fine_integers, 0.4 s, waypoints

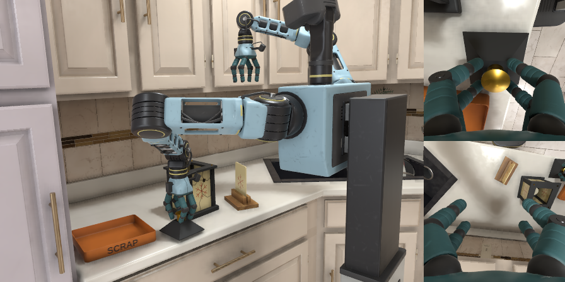R 449 -181 497, 0 0 -100, 0 100 0, 76, tips 19 -46 131, 19 46 131, -19 46 131, -19 -46 131. L 424 224 59, 0 0 -100, -100 5 0, 31, tips 19 24 130, 19 -23 130, -19 -23 130, -19 23 130. Base. Camera -369 916 483, 67 -72 -17, -74 -67 -4
44867,-18080,49653,13,31415,-4,7567,1857,-4592,13109,1857,4595,13093,-1857,4595,13093,-1857,-4595,13093,42381,22363,5856,21591,-22810,-34,3081,1879,2437,13038,1857,-2265,13036,-1857,-2299,13006,-1857,2273,13029,0,0,0

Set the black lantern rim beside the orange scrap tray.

44875,-18079,49655,10,31410,5,7604,1857,-4577,13109,1857,4568,13129,-1857,4568,13129,-1857,-4568,13129,42388,22377,5812,21542,-22856,-57,3440,1858,2628,13149,1857,-2563,13152,-1857,-2514,13079,-1857,2573,13098,12,0,-1
